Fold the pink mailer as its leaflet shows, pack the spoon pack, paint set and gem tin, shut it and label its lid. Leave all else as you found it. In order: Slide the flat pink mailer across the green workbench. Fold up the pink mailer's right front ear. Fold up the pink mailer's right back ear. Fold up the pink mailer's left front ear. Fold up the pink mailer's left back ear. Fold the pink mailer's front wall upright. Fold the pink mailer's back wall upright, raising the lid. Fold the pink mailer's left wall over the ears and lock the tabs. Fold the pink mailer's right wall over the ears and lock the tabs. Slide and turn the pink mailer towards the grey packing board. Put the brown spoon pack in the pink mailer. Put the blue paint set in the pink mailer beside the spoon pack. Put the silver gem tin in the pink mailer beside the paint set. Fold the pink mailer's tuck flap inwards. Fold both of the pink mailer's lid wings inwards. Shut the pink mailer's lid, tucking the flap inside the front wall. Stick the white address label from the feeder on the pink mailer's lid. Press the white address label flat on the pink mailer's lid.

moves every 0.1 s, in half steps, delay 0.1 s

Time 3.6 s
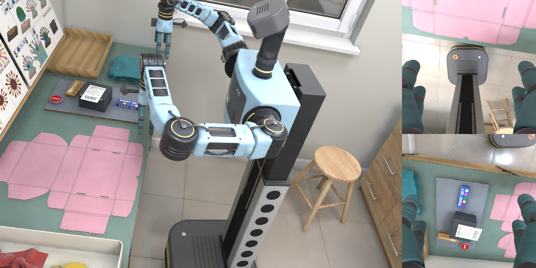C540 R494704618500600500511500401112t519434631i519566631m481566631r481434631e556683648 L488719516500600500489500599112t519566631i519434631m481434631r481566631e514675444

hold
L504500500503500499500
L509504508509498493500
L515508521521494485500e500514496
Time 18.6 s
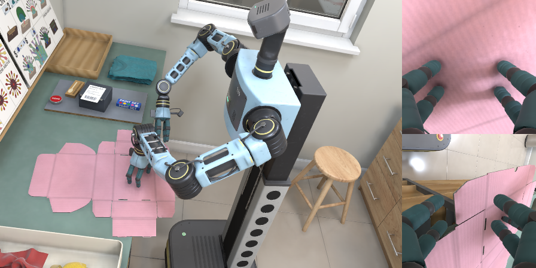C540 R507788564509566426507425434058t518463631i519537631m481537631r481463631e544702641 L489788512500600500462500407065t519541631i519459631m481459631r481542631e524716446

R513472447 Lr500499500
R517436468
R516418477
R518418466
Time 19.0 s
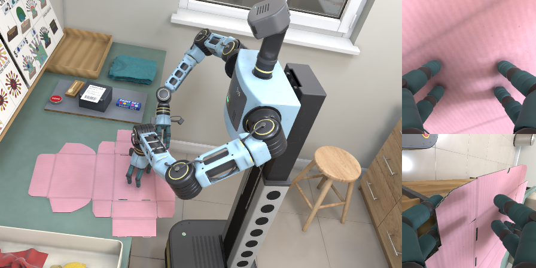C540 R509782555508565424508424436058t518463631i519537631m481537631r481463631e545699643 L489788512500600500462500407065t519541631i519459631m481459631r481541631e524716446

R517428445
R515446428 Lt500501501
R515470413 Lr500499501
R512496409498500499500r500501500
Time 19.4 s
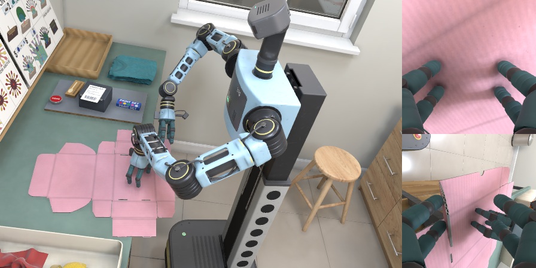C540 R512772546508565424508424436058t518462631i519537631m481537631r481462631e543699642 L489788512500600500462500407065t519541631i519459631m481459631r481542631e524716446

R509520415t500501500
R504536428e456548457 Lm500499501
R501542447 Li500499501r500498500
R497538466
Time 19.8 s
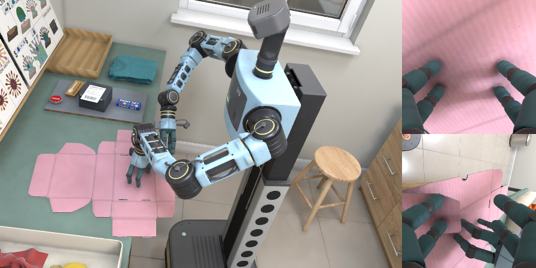C540 R513777531509564424507423436058t518463631i519537631m481537631r481463631e535707635 L489788512500600500462500407065t519541631i519459631m481459631r481541631e524716446

R499526483 Lt499501500
Lm500499500
Li500499500
hold
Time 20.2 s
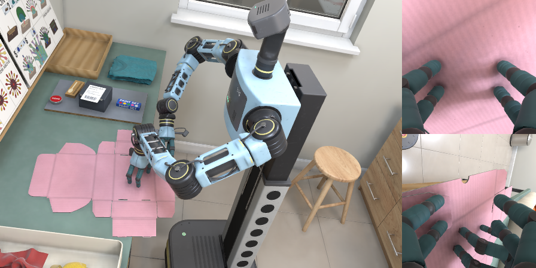C540 R513780529509564424508423436057t518464631i519537631m481537631r481464631e534710633 L489788512500600500463500407065t518541631i519459631m481459631r481541631e524716446

Rt500499500 Lt500501500
R501496503 Lm500498500
R502474520r500499501 L501512498
R503452542r500499500 L501514498r500499500
R499450567r500499500 Li500499500
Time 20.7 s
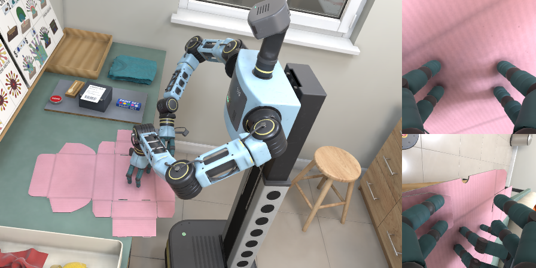C540 R513777531509564424507423436058t518463631i519537631m481537631r481464631e536706636 L489788512500600500463500407065t518541631i519459631m481459631r481541631e524716446

R492462586
R478490599
R458510596
R421518576
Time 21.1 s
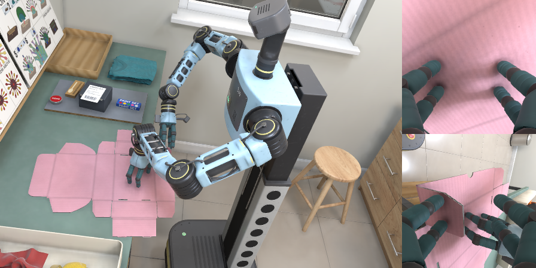C540 R511772546508564424507423436058t518463631i519537631m481537631r481463631e544698643 L489788512500600500463500407065t518541631i519459631m481459631r481541631e524716446

R389514552 Lt500502500
R369510536e451532468
R361508529e440534460
R361508526e434534451
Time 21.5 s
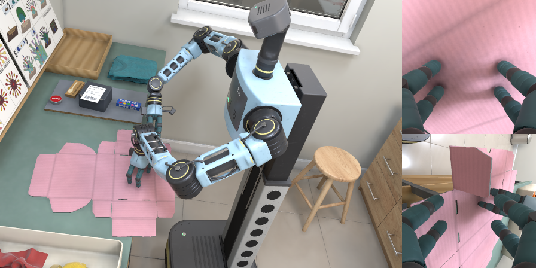C540 R488775557509564423507423437058t518463631i519537631m481537631r481463631e537703638 L489788512500600500463500407066t518541631i519459631m481459631r481541631e524716446

R362508524e428532441 Lm500498501
R364512516503502511500
R373520505503502523500 L502514497499500502500
R394524494504502528500 L504512498500500512500i500498501
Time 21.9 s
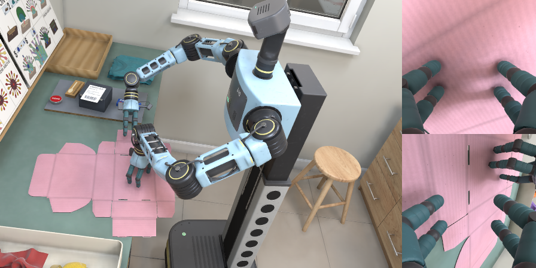C540 R467777561507564423510423437058t518463631i519537631m481537631r481463631e525709627 L489788512500600500463500407066t518541631i519459631m481459631r481541631e524716446

R417524490504502528500 L507512497500500523500
R450516491504502521500 L507510497500500531500r500501500
R477508488 L507510497499500532500r500501500
R496504460 L504512498500500523500m500498500
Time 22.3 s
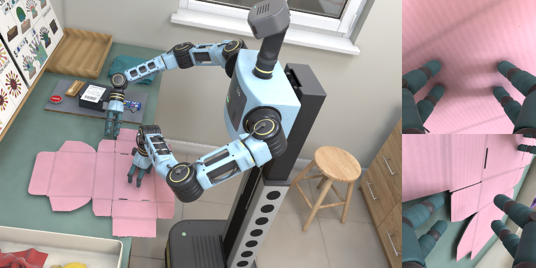C540 R453780559498565424521426436058t518463631i519537631m481537631r481463631e521712620 L489787512484599501463495407066t519541631i519459631m481459632r481541631e525716442

R506498431
R513474436
R513446459501500498500e499472521 L499514497498500499500
R510438471499500490500 L498514496497500489500t500501501
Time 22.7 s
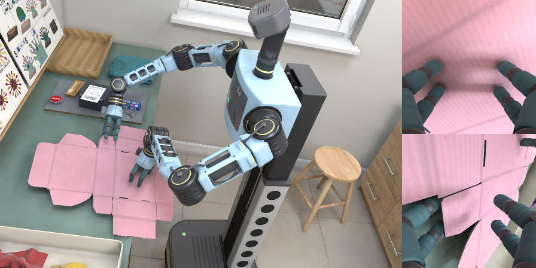C540 R454778550497565424521426436058t518463631i519537631m481537631r481463631e520711621 L490787512480598502463494407066t519542631i519459631m481459632r481541631e526716441

R505448464498500480500r500501500 L495516497498500480500
R498468445498500473500 L493518496498500473500
R494486429499500471500t500501500 L495518497499500471500t500501500
R498500415 L498516496499500478500t500501500
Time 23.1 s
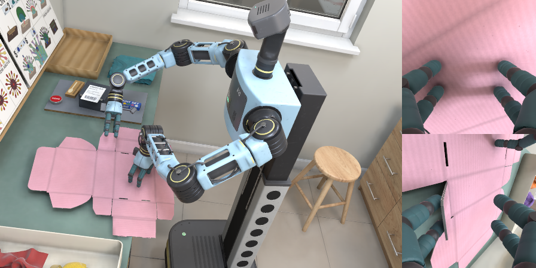C540 R455770543505565424512424436059t518462631i519537631m481537631r481462631e516709616 L489788512493600500462498407066t519542631i519459631m481459631r481541631e524716445

R501512409501500491500r500502500 L499516497t500501500m500499499
R506528417e477514444 Lt500500501
R507542427t500501500 Li500498500
R506548448 Lm500501500
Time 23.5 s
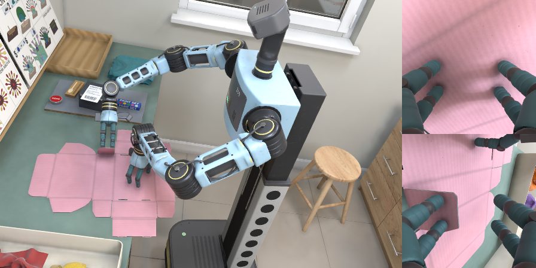C540 R455774526509564424507423436058t518463631i519537631m481537631r481463631e511712606 L489788512500600500462500407066t519541631i519459631m481458631r481541631e524716446

R504544465500500500500 Lt500501500
R503528483 Lt499500500
hold
R501504498r500499500
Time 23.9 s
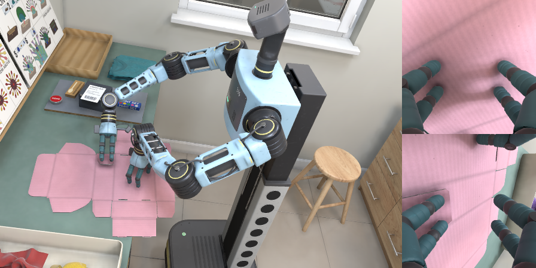C540 R456779522509564424507423436057t518464631i519537631m481537631r481464631e511715601 L489788512500600500462500407066t519541631i519459631m481458631r481541631e524716447

Lm500501501
hold
hold
hold
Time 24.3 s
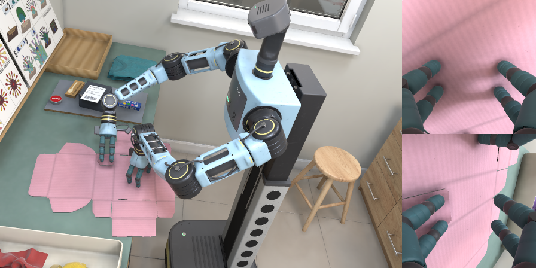C540 R456779522509564424507423436057t518464631i519537631m481537631r481464631e511715601 L489788512500600500462500407066t519541631i519459631m481458631r481541631e524716446

Lt501500500m500502501r500501501
R498502499 Lt501500500
Lt501500500
Rt500499500 Lt499500500m500502500
Lt499500500
hold
Rr500498500
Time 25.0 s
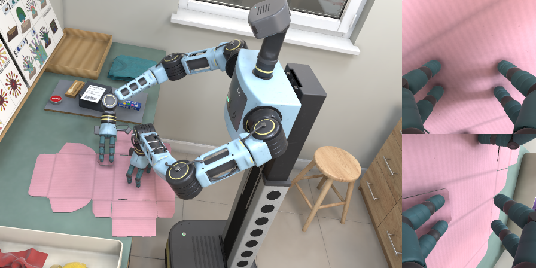C540 R456780522509564424507423436057t519464631i519537631m481537631r481464631e511715600 L489788512500600500462500407066t518541631i519459631m481458631r481541631e524716446

R499484509
R497456528
R495440555r500499500 L502498497m500503500
R494446580 L503468495
R500452586509500501500t500496500i500504500m500504500r500496500e515460565 L516444477507492500500t500493500i500509500m500510500r500491500
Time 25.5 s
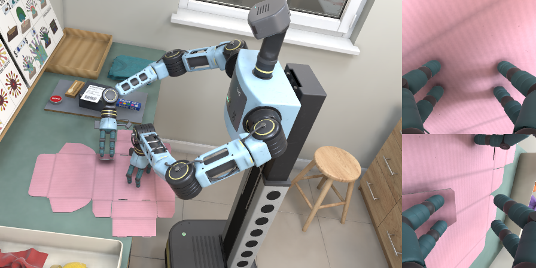C540 R455773528508564424507424436058t519463631i519537631m481537631r481463631e512711609 L489788512500600500462500407067t518541631i519458631m481459631r481541631e524715445

R514446574524500503500 L537430443518478497500t500479497i500532494m500529494r500469493
R537442536544494508500 L560438408531464495500t501467491i500549482m500546483r500452482e567480358
R562444490564484513500 L574450381539456493500t500504500i500495500m500493500r500506500e606474335
R581464455578472519500 L581460369544452493500t500516503m500478504
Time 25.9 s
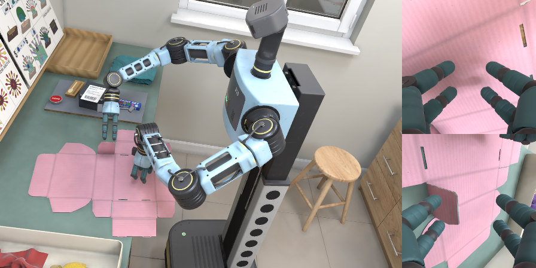C540 R458764540507577436510436424065t519459631i519540631m481540631r481459631e513699619 L495777502500599512476512404008t519516626i519492624m481492624r481508624e534712423

R593490439583462522500 L583466366545450492500
R594518433580460522500 L583480373546458493500
R592540432572466520500 L580504382545470495500
R586564435554480516500 L570522400543482498500
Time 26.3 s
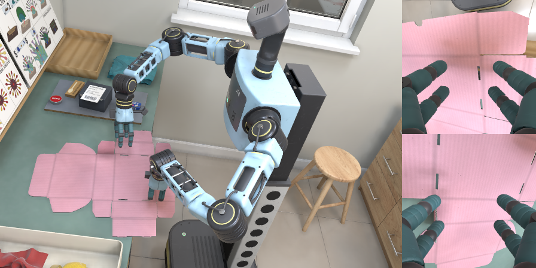C540 R476765528504599487537486408066t519459631i519541631m481541631r481459631e503692604 L511772477496590542505543410057t518537631i519464631m481464631r481536631e563701400

R575588438530500509500 L556532419535490500500
R560598447511514504500e494544421 L534542448531494502500
R547592461502516501500 L513560478533498503500
R532576475500512500500 L497574501537500504500
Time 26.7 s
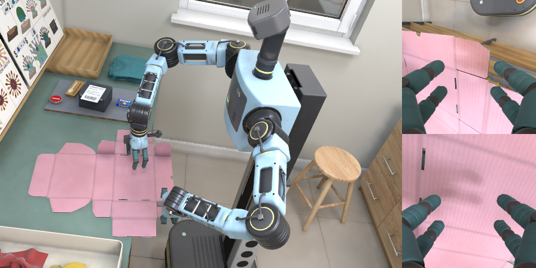C540 R486779519500600500535500406066t519459631i519541631m481541631r481459631e501698589 L518778466494581559509559420057t518537631i519463631m481463631r481537631e575695396

R517560487 L490582517539500505500
R508542495 L488564535532500505500
R504524500 L492534556519498504500
L499490560
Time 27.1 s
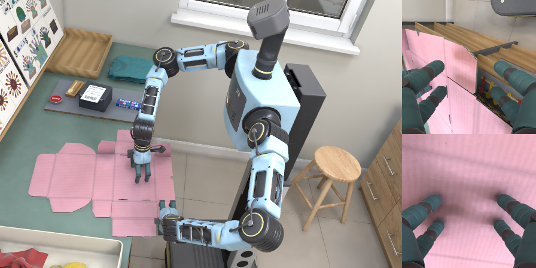C540 R489788516500600500531500405065t518459631i519540631m481540631r481458631e502702585 L516790470492565575507576435057t518537631i519463631m481463631r481537631e571706400

L505450543e498478492
Rm500502501 L509424528e506456483
Ri500501501r500501501 L509416531
Rr500502501 L508422549
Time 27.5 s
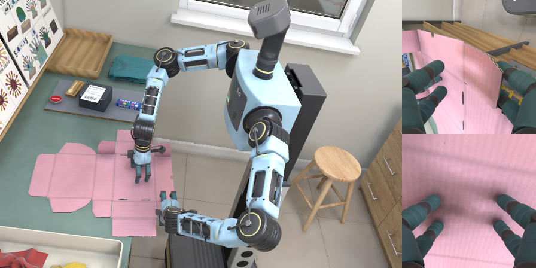C540 R489788516500600500531500405065t518459631i519540631m481540631r481458631e502702585 L517780478491565576507576436058t518537631i519463631m481463631r481537631e572701398

R502514504500500500500i500502501 L501436568
Rm500503501 L496458581
L492484591
L490510587r500499500
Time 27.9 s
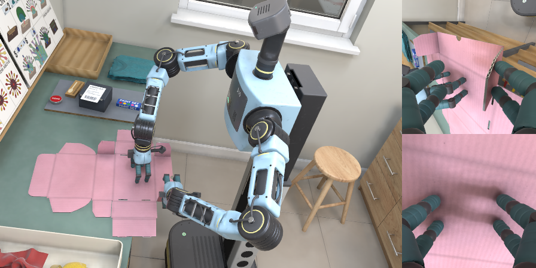C540 R489788516500600500531500405065t518459631i519540631m481540631r481458631e502702586 L517772489491565576507576436058t518538631i519463631m481463631r481538631e568702399

Rm500503500r500502500 L488530579t500499500
L487540560
Ri500502500m500504500 L490542540
Rt500500501 L493534524500500500500r500499500
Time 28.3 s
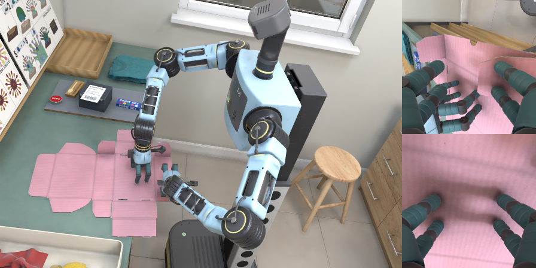C540 R489788517500600500531500405065t518459631i519541631m481540631r481459631e502702586 L515778503492564576507577436057t518537631i519463631m481463631r481537631e561711405

hold
Rr500502501
hold
hold
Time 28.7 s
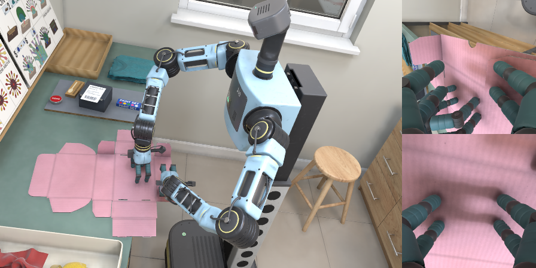C540 R489788517500600500531500405065t518459631i519541631m481540631r481459631e502702585 L515780504492564576507577436057t518536631i519463631m481463631r481535631e560713406

L506474483t500501500r500503501
Rm500504500 L513450459
Rt501500500i500502500 L516444430
Rr500501500 L515460413r500502500
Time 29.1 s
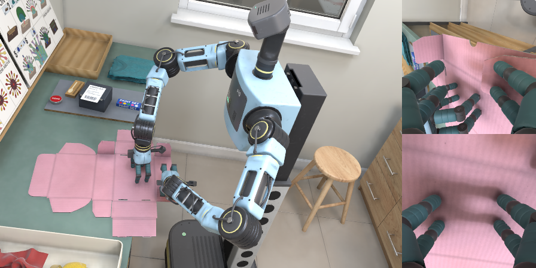C540 R489788517500600501531501405065t518459631i519541631m481541631r481459631e502702585 L516774498491565576507576436057t518537631i519463631m481463631r481537632e564707402

Ri500502501 L501488401r500501500
Rm500505501 L483508396r500500499
L443516408
L408514424r500499500e469512509
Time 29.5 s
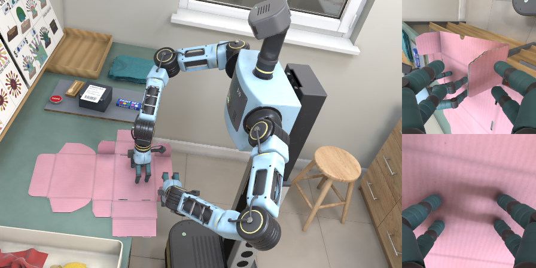C540 R489788517500600500531500405065t519459631i519541631m481541631r481459631e502702585 L515773482492564576507576436057t518537631i519463631m481463631r481538631e571701398

Rt500499500m500504500 L382510436e446526519
Ri500503500r500501500 L374508441e435530526
L373506443
L373506443498498503500
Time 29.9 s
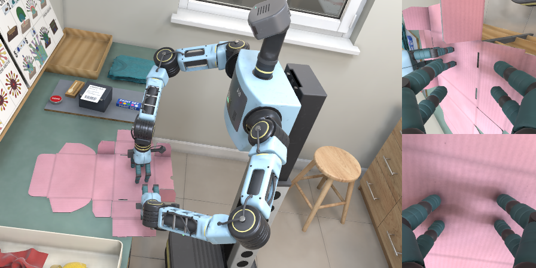C540 R489788517500600500531500405065t519459631i519541631m481541631r481459631e502702586 L495775470492564577507577437057t518537631i519463631m481463631r481537631e560706403

L376512451499498518500
R503514502501500503500 L380520463499498532500
R505512503501500517500m500503500 L400524477499498541500
R510510503502500536500 L419524487498498543500
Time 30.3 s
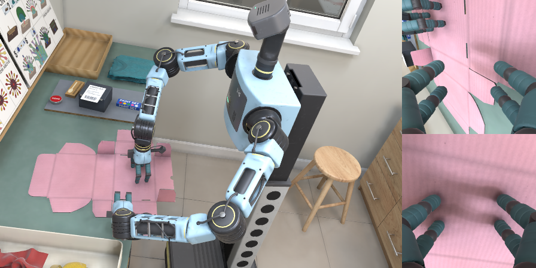C540 R489788517497600500531501405066t519459631i519541631m481542631r481460631e502702586 L470778461483561577495578438057t518537631i519463631m481463631r481537631e549713411

R512508503502500548500r500499500 L452518494498498531500
R511510502501500549500 L476510504
R508510502501500533500i500503501 L489502538e491500507
R502512504501500517500 L494494569e490496505
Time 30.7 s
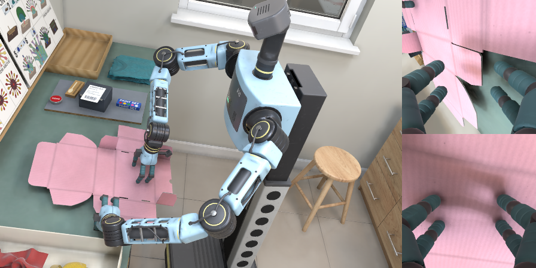C540 R490787516472596501529509405066t519458631i519540631m481544631r481459631e501701585 L464780461475558577485576437057t518537631i519463631m481463631r481537631e547716415

Rm500498500 L501470564
R497514505500500500500 L510446541499500497500
R494516506500500484500i500505501m500497500 L508440530499500486500
R492518505499500467500t500501501m500497500 L495448539500500469500
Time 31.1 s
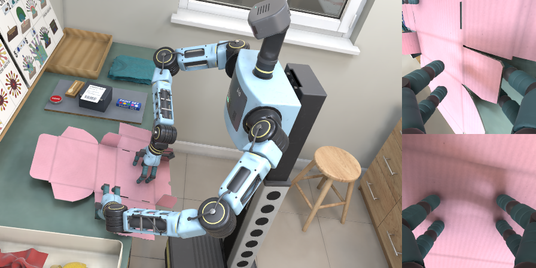C540 R490787516470595501529510405066t519458631i519540631m481543631r481459631e502701585 L464774471475559576486576437058t518537631i519463631m481463631r481537631e547712412

R490518505500500453500m500497500 L477470558500500458500
R490520505498500452500m500497500 L466490575498500457500
R492518505499500467500i500505501 L469504586499500471500t500499500
Rm500496500 L476512591499500486500r500499499e448504560
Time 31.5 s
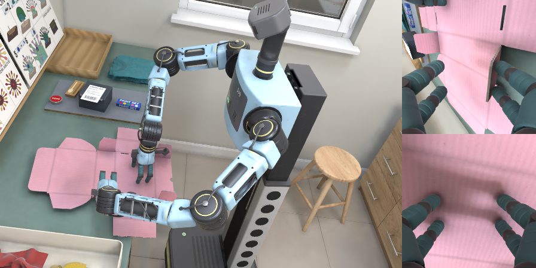C540 R489788516497600500531501405066t519459631i519541631m481542631r481459631e502702585 L461770481489564576504577436058t518538631i519463631m481463631r481538631e536711421

Rm500497500 L486526582
R501514503499502502500 L490540571r500499499
L494548552r500499500
L496544535
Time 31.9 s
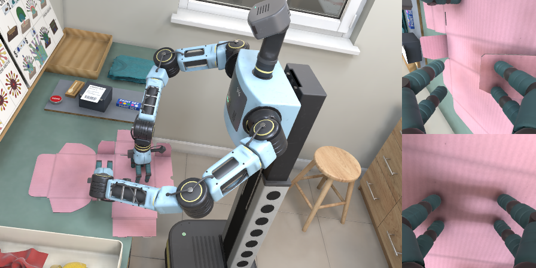C540 R489788517501600500531500405066t519459631i519541631m481540631r481459631e502702585 L458775495492564576507577436058t518537631i519463631m481463631r481537630e530714430

L499530518
Lt501499500
Rm500499500
Ri500503500
